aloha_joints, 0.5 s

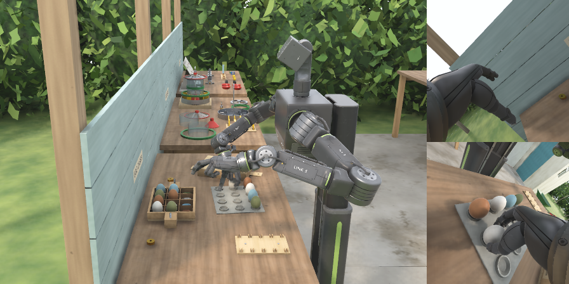R joints 25 68 -57 117 -83 69 92, 291 -227 38, -1 0 -100, -52 86 0, 36, tips 13 15 104, 20 64 105, 5 64 105, -9 34 55, -18 33 49. L joints 125 122 -116 136 61 -36 20, 420 400 321, 57 -5 -82, -81 7 -57, 81, tips 13 11 103, 20 -89 104, 5 -90 105, -8 -34 56, -18 -32 50. Torso joints 785. Base. Camera 437 1704 882, -3 -95 -32, -100 3 0
[2.177, 2.124, -2.019, 2.378, 1.067, -0.622, 0.353, 1.00, 0.013, 0.011, 0.103, 0.020, -0.089, 0.104, 0.005, -0.090, 0.105, -0.008, -0.034, 0.056, -0.018, -0.032, 0.050, 0.440, 1.187, -0.993, 2.035, -1.456, 1.201, 1.613, 0.45, 0.013, 0.015, 0.104, 0.020, 0.064, 0.105, 0.005, 0.064, 0.105, -0.009, 0.034, 0.055, -0.018, 0.033, 0.049, 0.785, 0.000, 0.000, 0.000]

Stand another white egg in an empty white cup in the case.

[2.176, 2.124, -2.019, 2.378, 1.067, -0.622, 0.352, 1.00, 0.013, 0.010, 0.103, 0.020, -0.089, 0.104, 0.006, -0.090, 0.105, -0.008, -0.034, 0.056, -0.017, -0.032, 0.051, 0.459, 1.215, -0.973, 2.077, -1.430, 1.221, 1.641, 0.25, 0.013, 0.025, 0.103, 0.019, 0.057, 0.104, 0.005, 0.057, 0.103, -0.009, 0.034, 0.052, -0.017, 0.033, 0.047, 0.785, 0.000, 0.000, 0.000]
